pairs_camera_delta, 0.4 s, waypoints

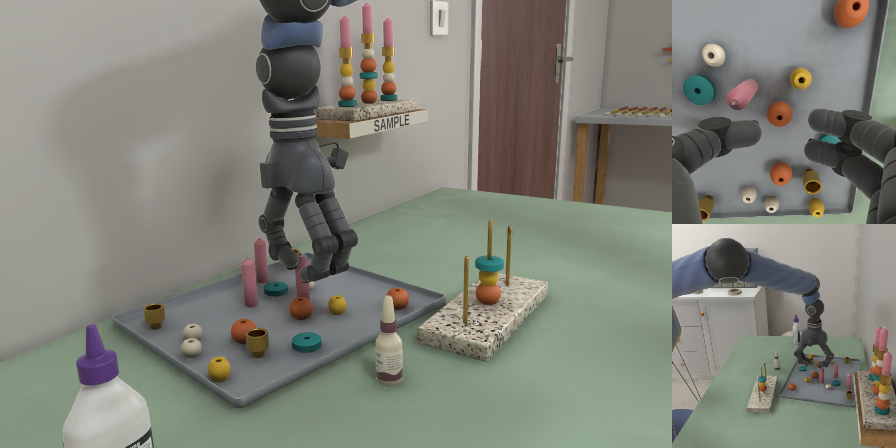R -43 63 786, 5 96 27, 62 18 -76, 39, tips 0 -31 159, 15 30 161, -15 30 161. Base. Camera 343, -4 -96 -27

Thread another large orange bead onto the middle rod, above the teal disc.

position x=-5 y=+61 z=+19 rotation rx=+0.0 ry=-0.3 rz=+0.5 grip=+1 thumb thumb_x=+0 thumb_y=+0 thumb_z=+0 index index_x=+0 index_y=+0 index_z=+0 middle middle_x=+0 middle_y=+0 middle_z=+0 | base forward=+0 left=+0 turn_left=+0.0
